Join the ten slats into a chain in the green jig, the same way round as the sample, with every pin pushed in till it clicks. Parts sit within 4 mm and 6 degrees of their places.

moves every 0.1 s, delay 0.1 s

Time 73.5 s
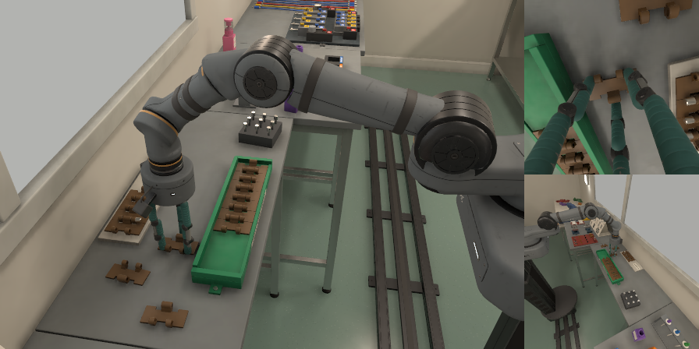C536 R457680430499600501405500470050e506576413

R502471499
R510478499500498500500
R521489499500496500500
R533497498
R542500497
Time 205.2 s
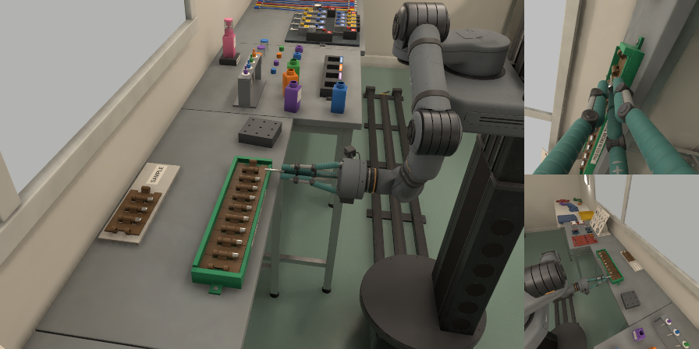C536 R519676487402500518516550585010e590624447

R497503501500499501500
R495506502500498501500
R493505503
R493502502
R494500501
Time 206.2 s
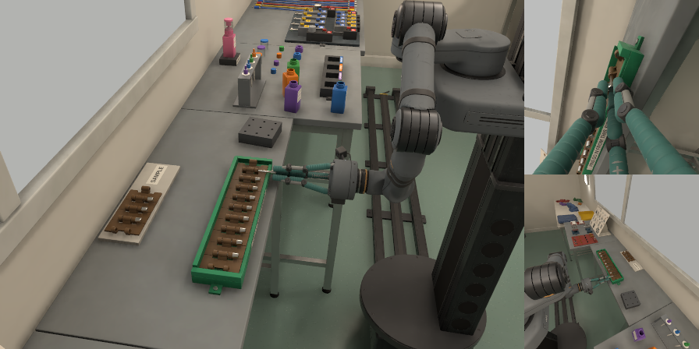C536 R514678488401499516513550586010e582625452

R496500500
R497500500
R498500500
hold
hold
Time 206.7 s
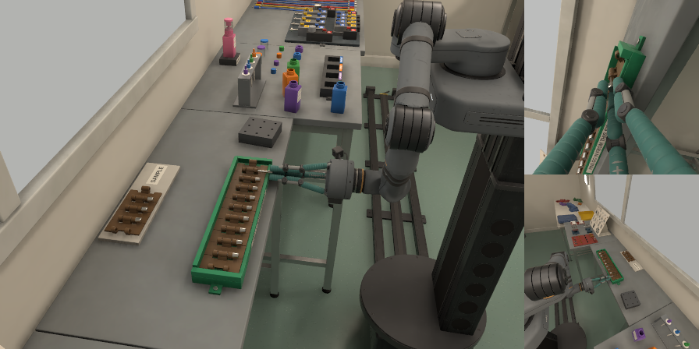C536 R512678488401499515513550586010e580625453

R500500500500500500510
R500500500500500500509
hold
hold
R501500500
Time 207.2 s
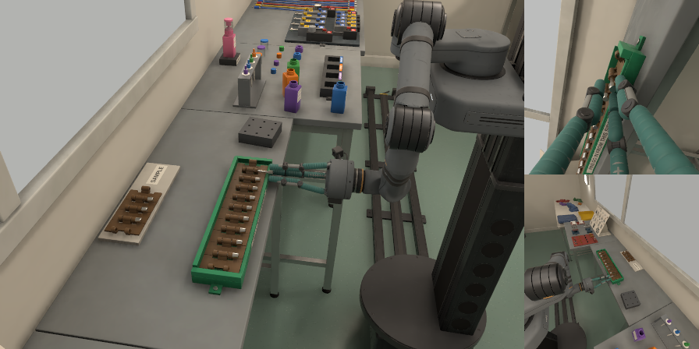C536 R512678488401499515513550586020e579625453

R505500499
R509500499
R508499500
R505497502
R503494507
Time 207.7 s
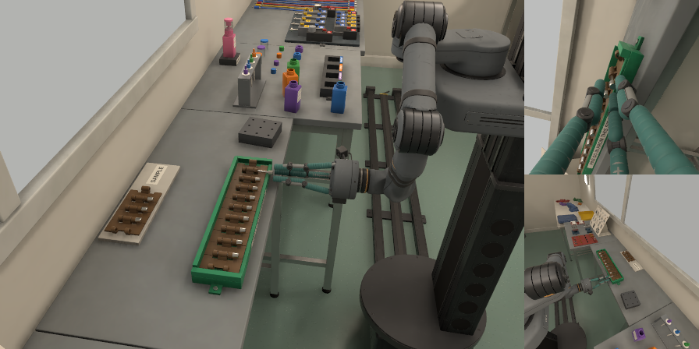C536 R515678488401499515513550586020e583625452

R501493510
R499494508
R496497505
R493500503
R490500502
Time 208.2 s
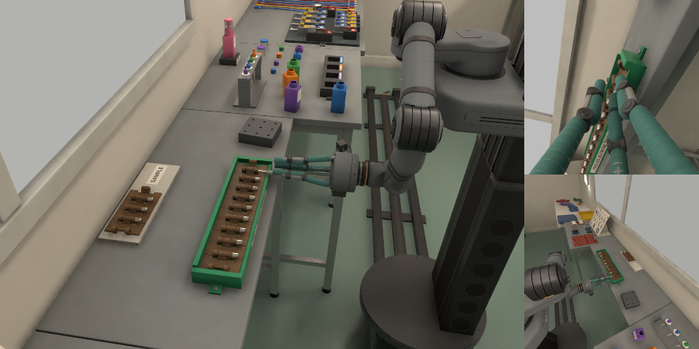C536 R514675492401500515513550586019e583624452

R489501502
R488501503
R487501503
R486501504
R488501504
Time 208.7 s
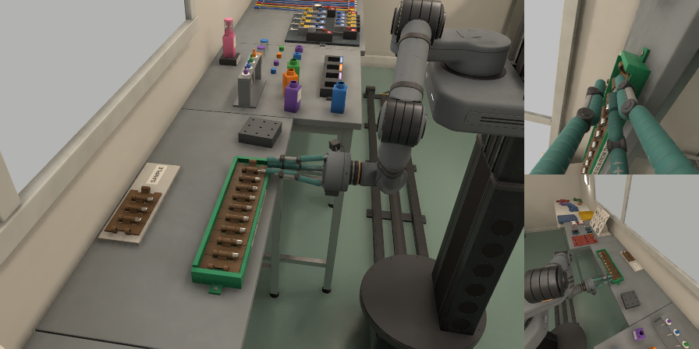C536 R509675493401499515513550586019e575623456

R492501503
hold
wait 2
R499501501
R503501500
R510498498
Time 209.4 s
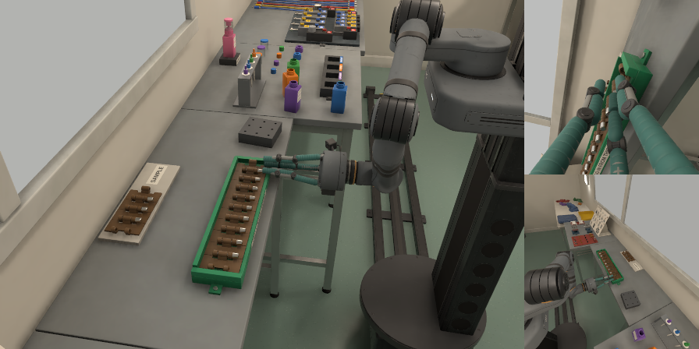C536 R508675493401499515513550586019e572622458

R518490496500501500540
R523478495500501500540
R523468495500500500540
R515462497500500500540
R506461499500501501500
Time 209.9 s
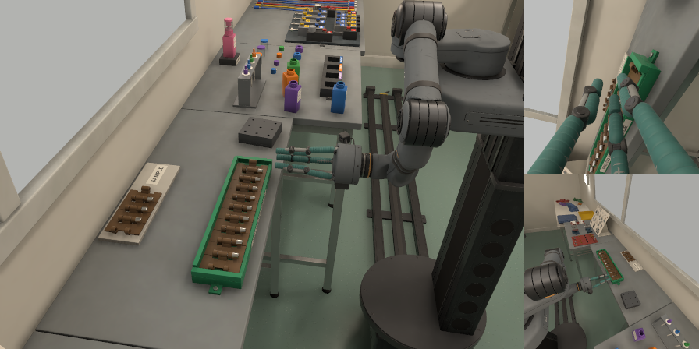C536 R517667491401500515513550586031e586618448

R501469500
R500479500
R500490500
hold
hold
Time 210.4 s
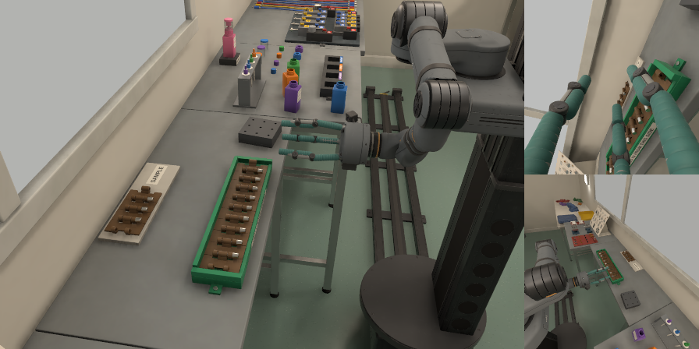C536 R519653491401500515513550586063e589606444

R500500500
hold
hold
hold
hold
